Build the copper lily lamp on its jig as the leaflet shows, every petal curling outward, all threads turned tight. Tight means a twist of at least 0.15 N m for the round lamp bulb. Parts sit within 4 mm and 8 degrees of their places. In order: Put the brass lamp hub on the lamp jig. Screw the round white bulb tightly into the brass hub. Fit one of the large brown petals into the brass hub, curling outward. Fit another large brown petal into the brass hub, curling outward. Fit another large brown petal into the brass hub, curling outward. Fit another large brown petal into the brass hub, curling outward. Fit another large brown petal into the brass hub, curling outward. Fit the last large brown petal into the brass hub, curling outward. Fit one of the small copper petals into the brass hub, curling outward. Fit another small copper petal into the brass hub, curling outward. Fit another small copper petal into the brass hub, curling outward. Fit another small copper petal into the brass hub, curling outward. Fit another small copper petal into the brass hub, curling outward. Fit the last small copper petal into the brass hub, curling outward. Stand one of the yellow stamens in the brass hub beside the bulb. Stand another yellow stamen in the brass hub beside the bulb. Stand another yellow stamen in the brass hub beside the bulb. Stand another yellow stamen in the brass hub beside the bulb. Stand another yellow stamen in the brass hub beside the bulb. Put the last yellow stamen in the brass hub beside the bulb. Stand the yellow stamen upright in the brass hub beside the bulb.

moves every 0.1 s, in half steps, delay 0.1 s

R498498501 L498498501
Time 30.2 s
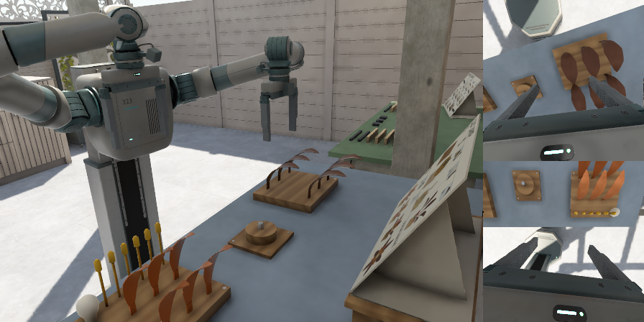C520 R436562465500600500432500427128e359510432 L528583532500600500568500573128e546529615

B503499501
B509496503
B519492506
B529488509
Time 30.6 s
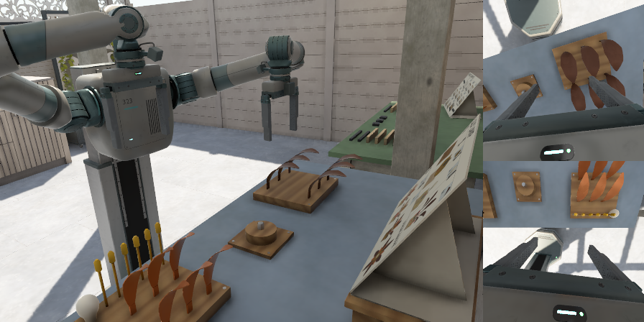C520 R437562464500600500433500426128e360510431 L530583532500600500567500574128e546529613

B537485512
B543483515
B548481516
B552480517
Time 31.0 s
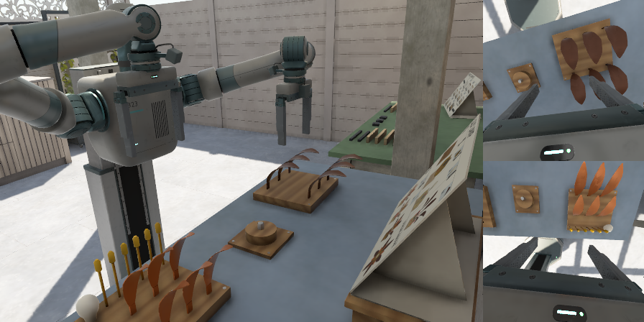C520 R451562448500600500435500424128e373510415 L540583520500600500564500576128e552529604

B554479518
B553479518
B551480517
B548481515
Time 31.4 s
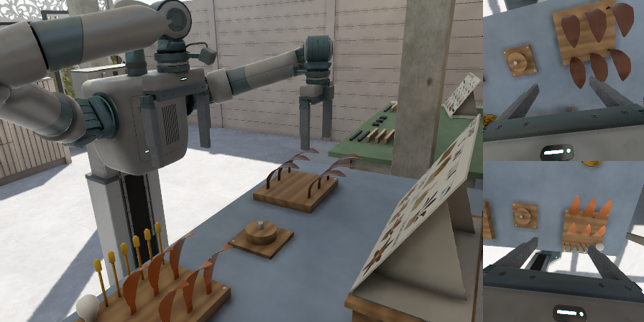C520 R469562430500600500440500420128e393510393 L554583506500600500560500580128e562529591

B542483514
B535486512
B527489509
B518493506
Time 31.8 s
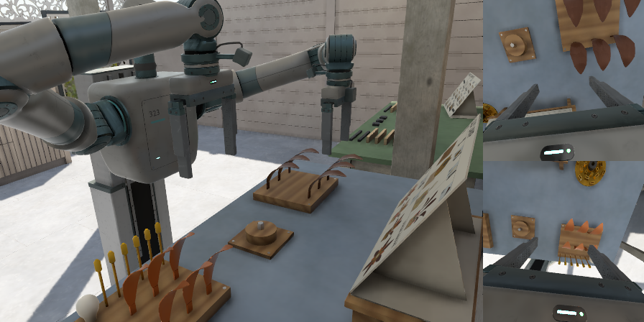C520 R483562416500600500443500418128e410510375 L565583496500600500557500582128e570529581

B508497503
hold
hold
hold
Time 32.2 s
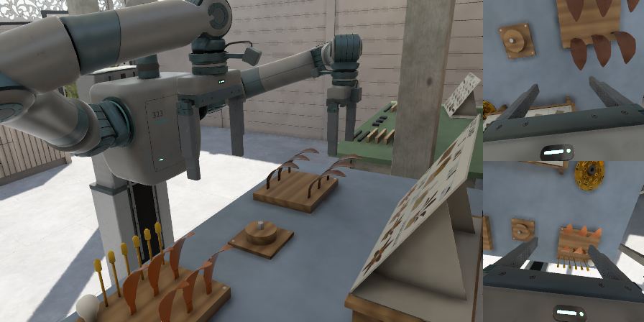C520 R485562414500600500443500418128e414510371 L567583494500600500557500582128e573529578

hold
hold
hold
hold
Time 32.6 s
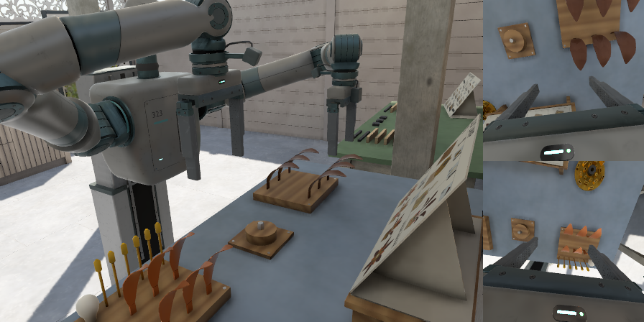C520 R486562414500600500443500418128e414510371 L568583494500600500557500582128e573529578

hold
R510510487500500500460 L498474501
R524526466500502500460 L497454507
R546548441500508500460 L488444533
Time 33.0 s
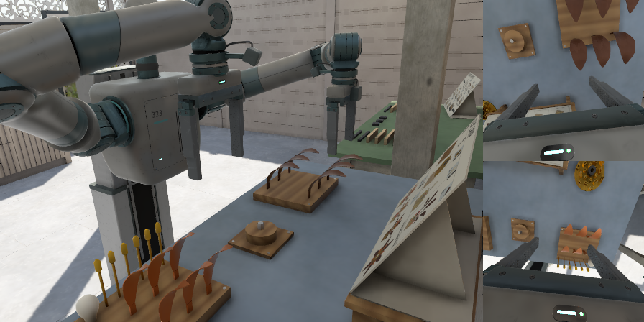C520 R486563413500600500443500418108e414511371 L567581494500600500556500583128e573528578

R558562422500512500470e525542487 L473452571
R568574409499522498500e530544488 L462478606
R574578403499530498500e537544491 L454502632
R579582400497536499500e542544493 L450524644
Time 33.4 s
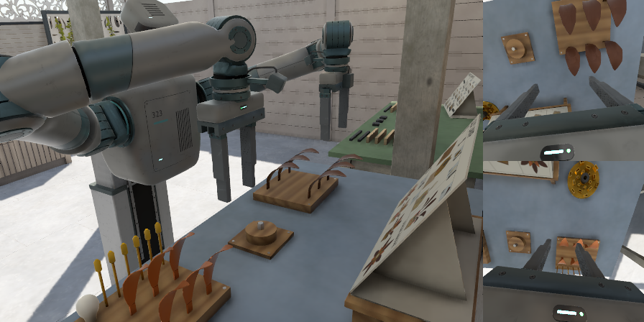C520 R496573400499600501437500422062e418517369 L563575505500600500557500582128e571526586

R581582396497538499500e549544496 L448534645
R580582394497540499500e554542500 L449536639
R579584392496542498500 L452536633501498502500
R579586395496542498500 L456532616
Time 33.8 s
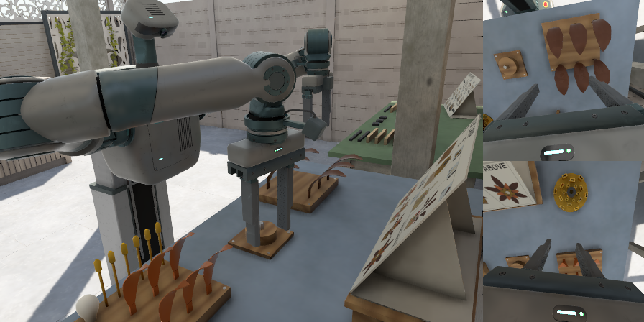C520 R509586384499600501422500438062e425524368 L556580528500600499557500582128e565531608

R577590396498542497500 L462526599
R575594400498540497500 L471520574
R571602405498540497500 L479514553
R561608416496534498500 L487508532
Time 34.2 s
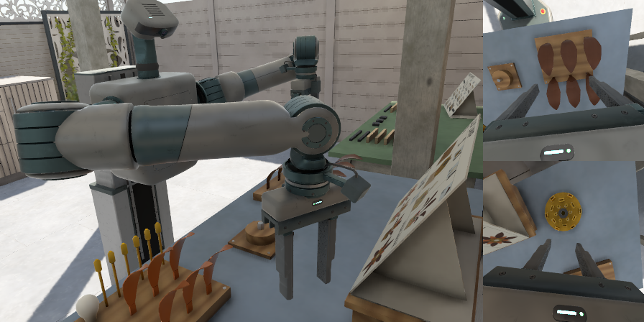C520 R522601367499600501410500457062e436532369 L550585544500600499556501583128e558537625

R553610430496528498500
R539602448496518498500
R526590465497512499500e543548516
R513570480
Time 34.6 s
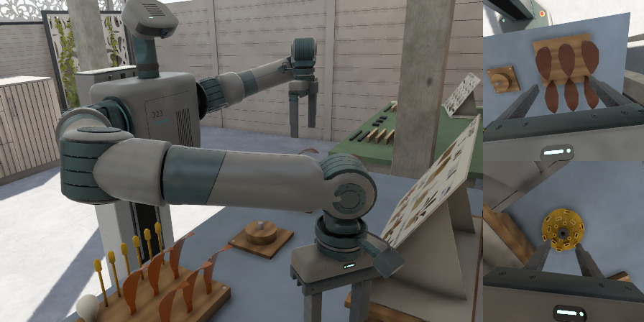C520 R530619356499600501404500471062e446542372 L549586546500600500556500583128e556539629

R508552490
R502530496
hold
hold
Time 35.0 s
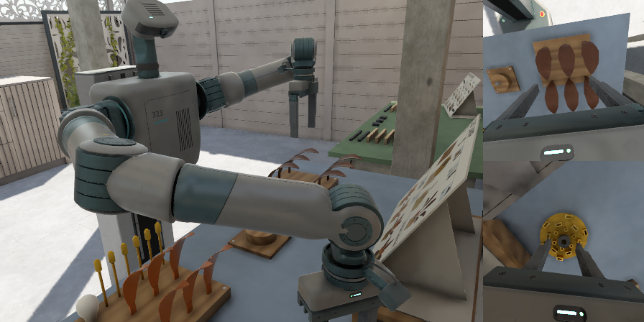C520 R532627354499600500404499473062e450547373 L549586547500600500556500583128e556539629

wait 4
R496496500 L496496500
hold
hold
R496498500
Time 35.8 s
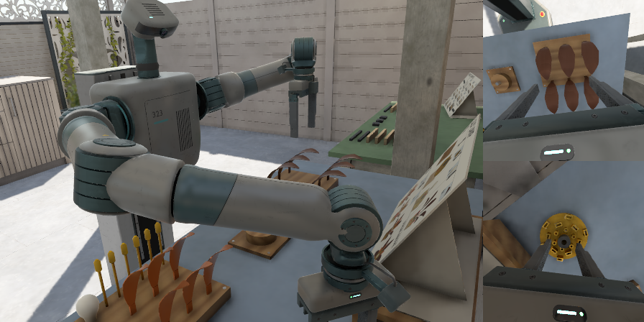C520 R532628354500600500404499473062e449547373 L549585547500600500556500583128e556539629

hold
L497498499
hold
R497500499
R496504500
R496510500501500497500
R496512500
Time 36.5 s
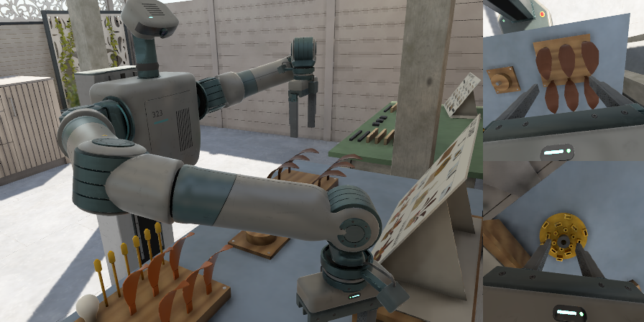C520 R532628354500600500404499473062e449547372 L549585546500600500556500583128e556539628

R496512498
R497512499500500500500
R497512499
R498512501
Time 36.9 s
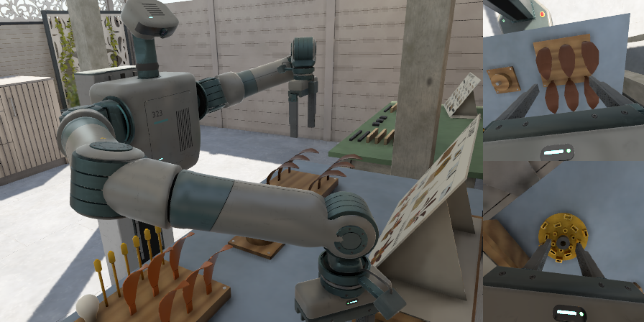C520 R531630354500600500404500473062e448549372 L549585546500600500556500583128e556539628

R498512501
R498512501
R497512502
R496510500
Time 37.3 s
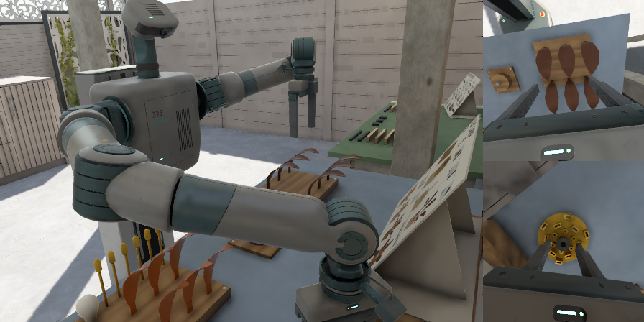C520 R532632354500600500404500473062e449550372 L549585546500600500556500583128e556539628

R497510499
R497510499
R498512501
R498512501
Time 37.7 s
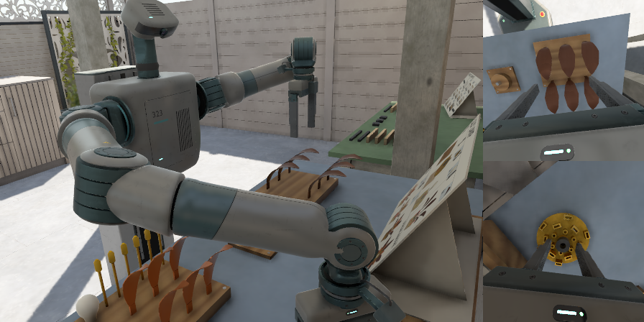C520 R531634354500600500404500473062e449551372 L549585546500600500556500583128e556539628

R498510501
hold
hold
hold
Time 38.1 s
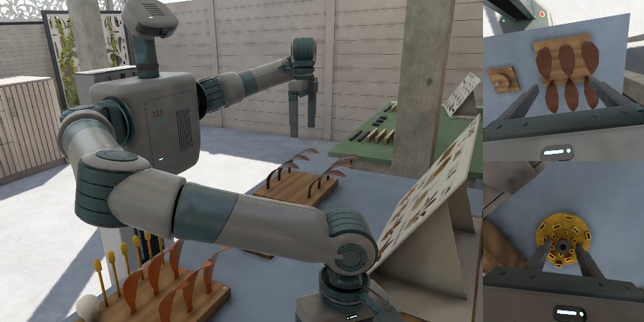C520 R531636354500600500404500473062e449552372 L549585546500600500556500583128e556539628

hold
R498498501500500500460
R498498501500500500460
R498498501500500500460
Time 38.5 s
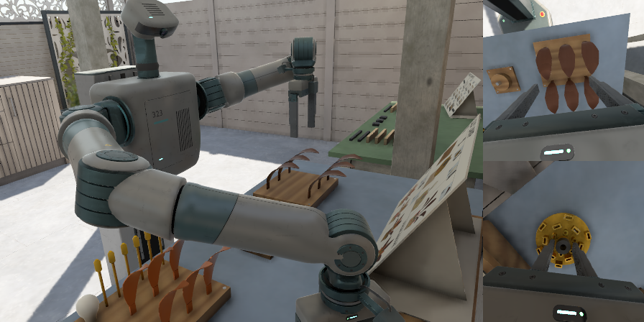C520 R532636354500600500404500473034e449552372 L549585546500600500556500583128e556539628

R497498499500500500490
R498498501500500500490
R498498501500500500490
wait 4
R498474501
R497448502
R497410502499496498500
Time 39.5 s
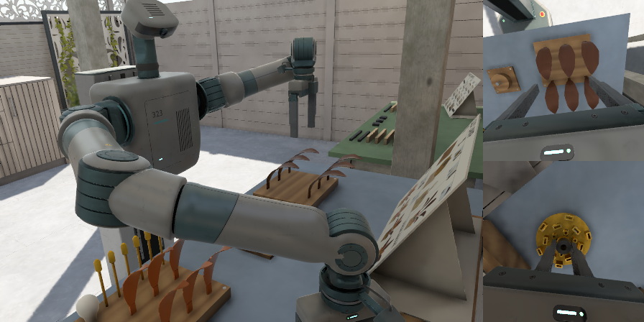C520 R532635354500600500404500473035e450552372 L549585546500600500556500583128e556539628

R494378509499492498500
R492362514500484500500
R491356524500476500500
R489360535500468500500e490428506
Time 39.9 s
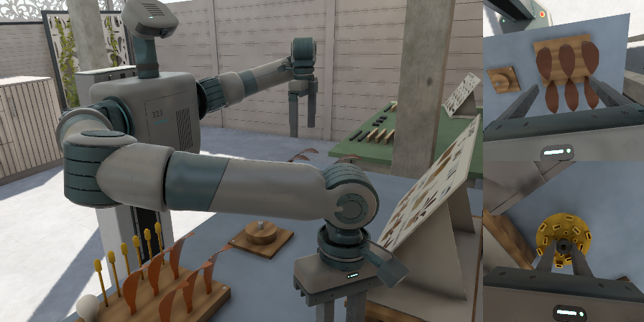C520 R531617355500600500405500468035e447543372 L549585546500600500556500583128e556539629

R485364549500464500500e485428507
R478374567500462500500e483432506
R472386585500460500500e482442504
R468410604500460500500e478452502
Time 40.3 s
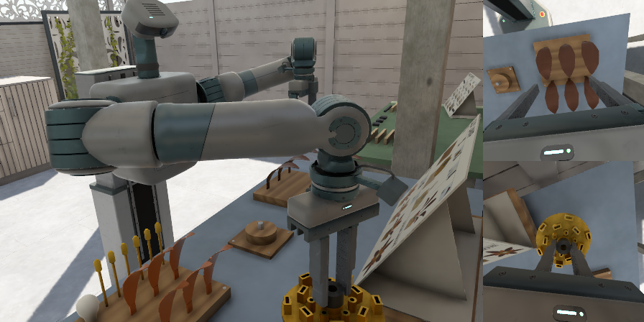C520 R529596364501600499414500450035e444532372 L549585546499600500556500583128e556539628

R466432620501460502500e480462503
R463460631501460502500e482472502
R462480636501460502500e489482502
R461498639501460502500e497490502
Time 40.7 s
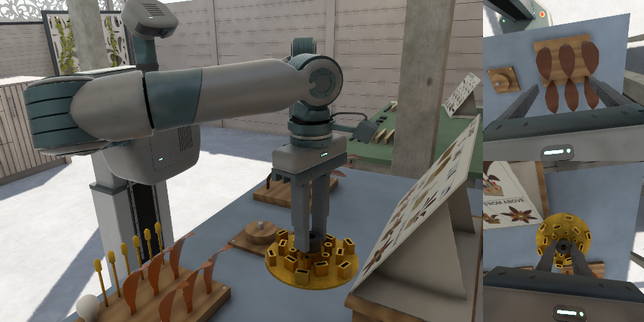C520 R524586383500600499427500431035e439524372 L549585546500600500556500583128e556539628

R461506639503462501500e502492503
R462514636503468501500
R462520629503474501500
R466526613500482500500
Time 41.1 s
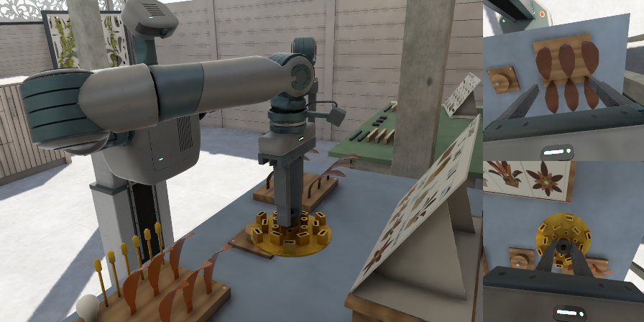C520 R518587405500600499443500418035e439522373 L549585546499600500556500583128e556539628

R472532592
R480532564
R487530541503498501500
R491520520
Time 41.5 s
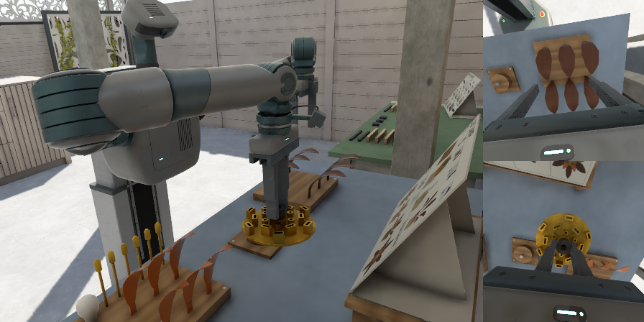C520 R514592419501600499448499415035e442523374 L549585547500600500556500583128e556539628

hold
hold
hold
hold
R495502522
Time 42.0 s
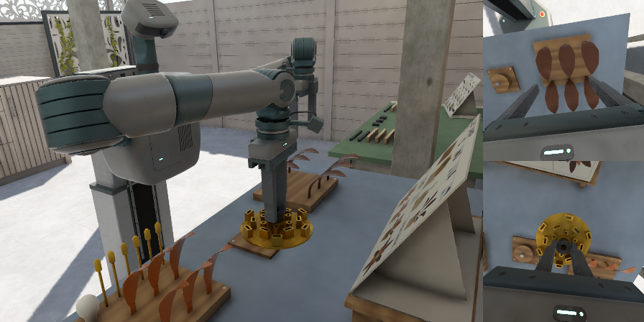C520 R514595421500600500448500415035e443524374 L549585546500600500556500583128e556539628

R493510546
R489520582e540496520
R484526608e560494533
R481532629e572496540
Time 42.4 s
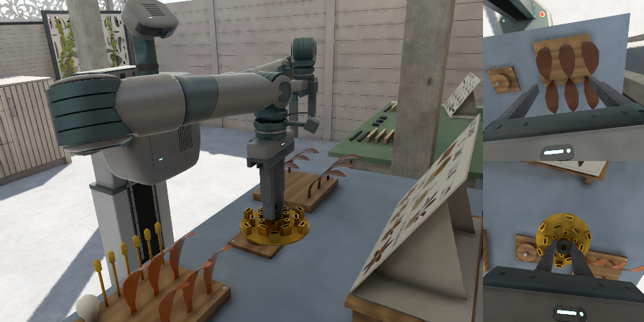C520 R513597429500600499448500415035e446524375 L549585546500600500556500583128e556539628

R478536640e584500549
R479542645e592504558
R478544643e596508565
R480550635e594512569
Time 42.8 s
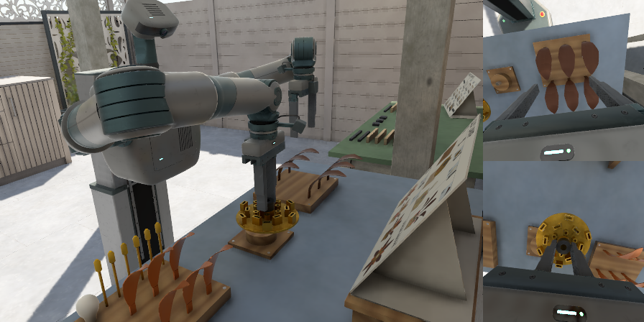C520 R510604451500600499448499415035e459523383 L549585547500600500556500583128e556539628

R479552623
R484554599
R486554577
R491548546
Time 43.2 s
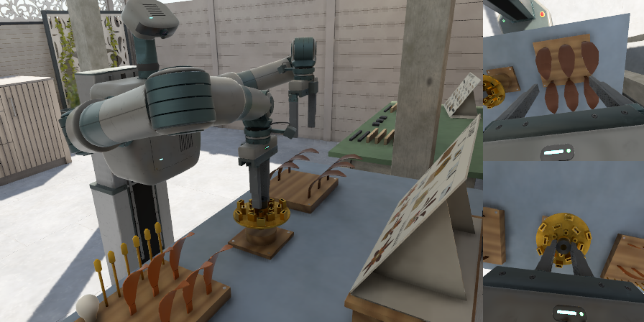C520 R508613471500600499448499415035e474526394 L549585547500600500556500583128e556539628

R494538525
R495524510
hold
hold
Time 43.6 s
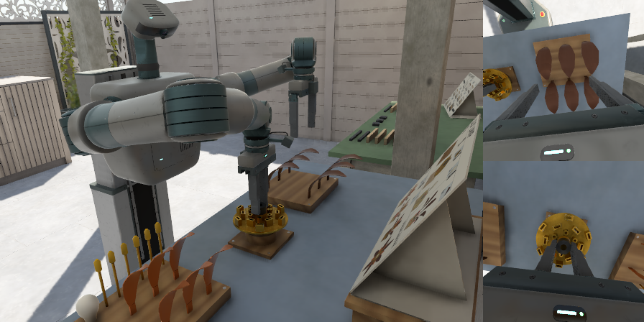C520 R507620475500600500448500415035e479531398 L549585546500600500556500583128e556539628

R497496499
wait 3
R497496499
R497500499
R497506499
R497510499
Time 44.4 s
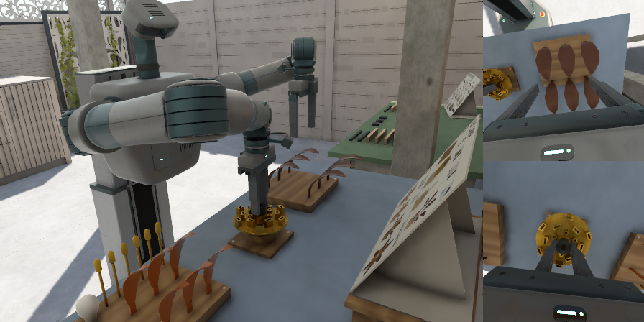C520 R507620475500600500448500415035e479531398 L549585547500600500556500583128e556539628

R497512499
R497512499
R497512499
R497510499
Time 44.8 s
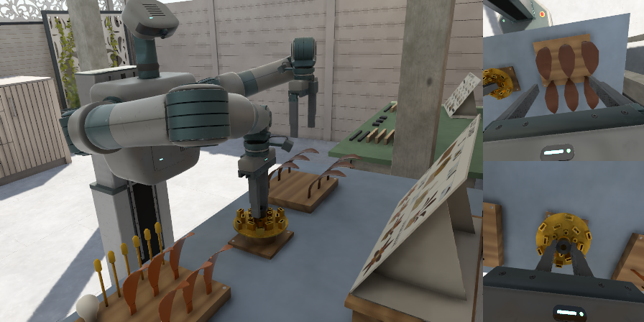C520 R507622475500600500448500415035e480533398 L549585547500600500556500583128e556539628

R497510499
R497510499
R497510499
R497508499
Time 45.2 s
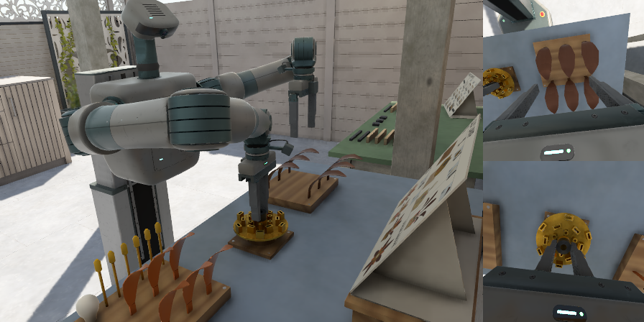C520 R507625475500600500448500415035e480535398 L549585547500600500556500583128e556539628

R497506499
hold
hold
hold
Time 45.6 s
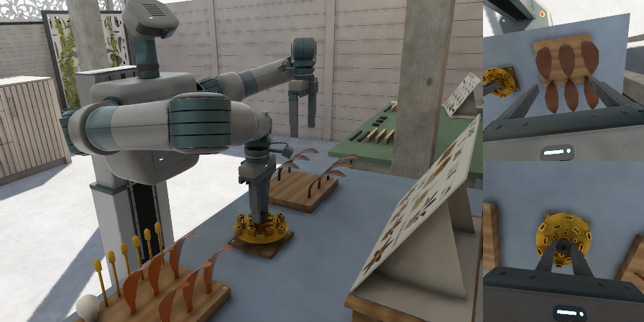C520 R507626475500600500448500415035e480536398 L549585547500600500556500583128e556539628

R497496499
hold
hold
hold
R497498499500500500527
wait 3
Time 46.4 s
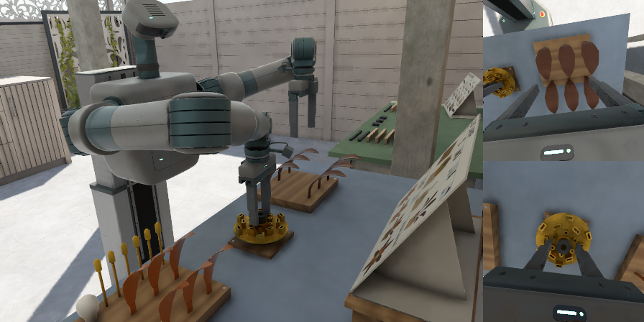C520 R507626475500600500448500415062e480536398 L549585547500600500556500583128e556539628

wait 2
R496476500
R496450498
R492418479500502500500
R485400453500506500500
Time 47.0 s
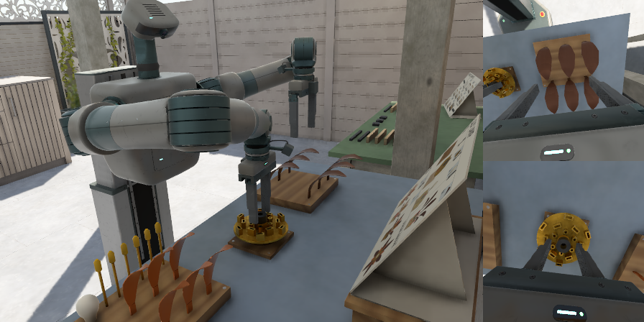C520 R507623475500600500448500415062e480534398 L549585547499600500556500583128e556539628

R475400417500520500500e412438437
R467414389502536499500e388450421
R464434372500556500500e376462417
R462450366500570500500e372474422
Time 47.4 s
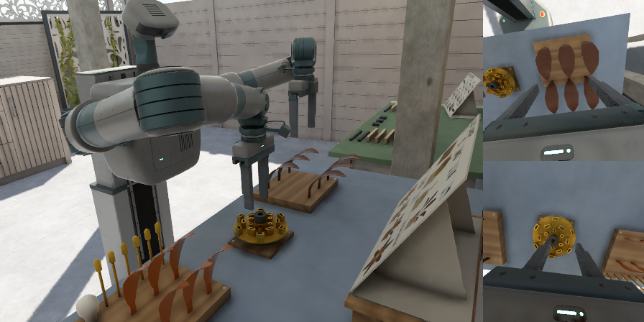C520 R504608464501600500440500420062e467524389 L549585547499600500556501583128e556539628

R463458368500580500500e373482430
R463462368500586500500e372486438
R461464369500588500500e376492447
R463464368500588500500e376492454
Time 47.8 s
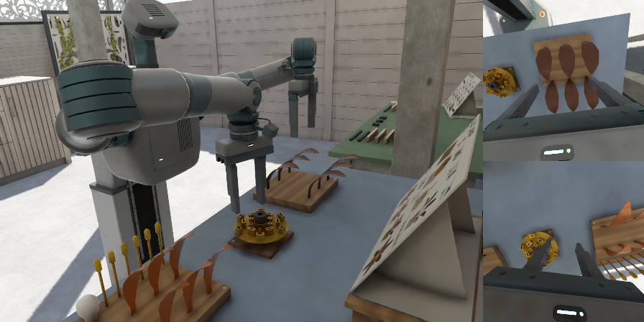C520 R499601442501600500413501451062e446520377 L549585546500600500556501583128e556539628

R462464366499588503500
R463464368499588503500
R463464368500588500500
R461464369500586500500
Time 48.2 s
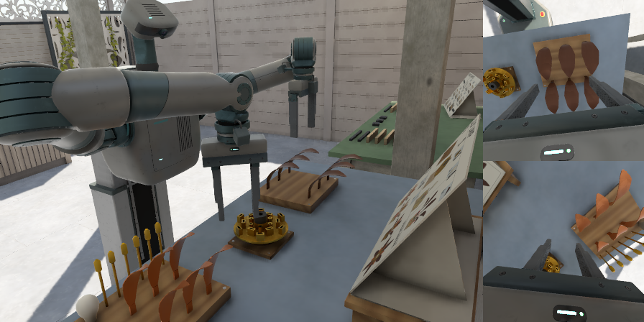C520 R493595421500600501400500500062e425520369 L549585546500600500556501583128e556539628

R461464369498578501500e406506485
R462466370498566501500e417504490
R468470383498548501500e433504494
R471474400497532499500
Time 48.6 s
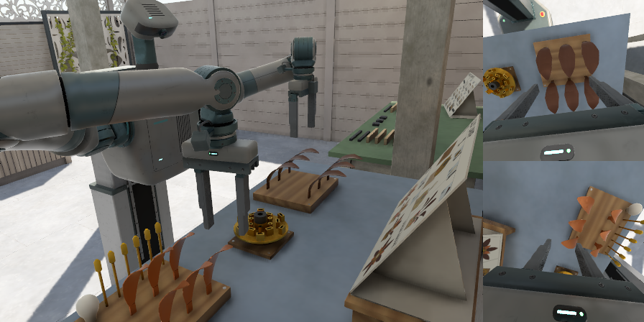C520 R488589399500600501410500544062e409521366 L549585546500600500556500583128e556539628

R479478424497518499500
R483484445
R490490469
hold
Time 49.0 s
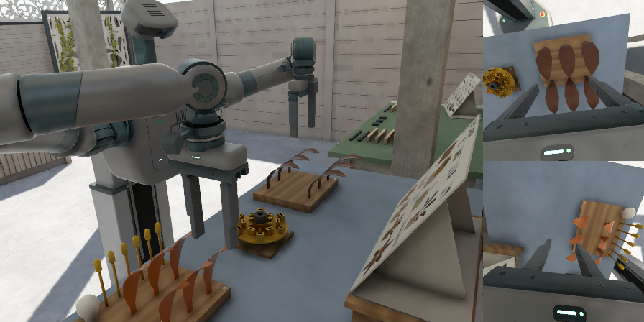C520 R484586385501600501417500556062e400522366 L549585546500600500556500583128e556539628

hold
hold
hold
B496501500
B485502500
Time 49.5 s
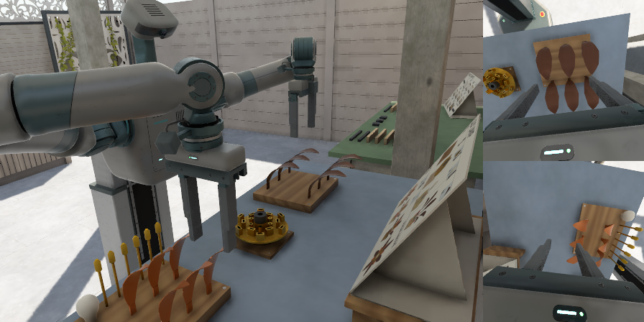C520 R483585383501600500417501556062e400523366 L549585546500600500556500583128e556539628

R495496503 B470504501
L491494508499500498500 B457507502
L489494509 B448509502
B445509502
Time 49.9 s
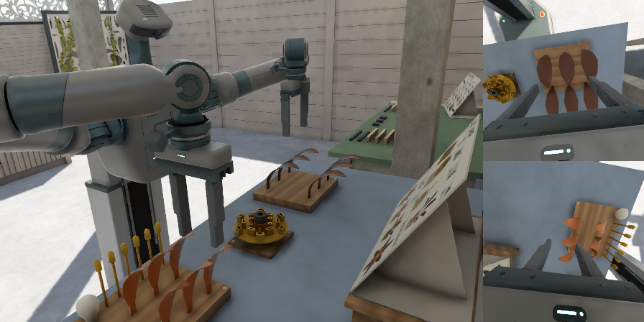C520 R476586390500600500417500556062e391523373 L541585554499600500556500583128e547539637

B448508501
B457506501
B470504501
B485502501
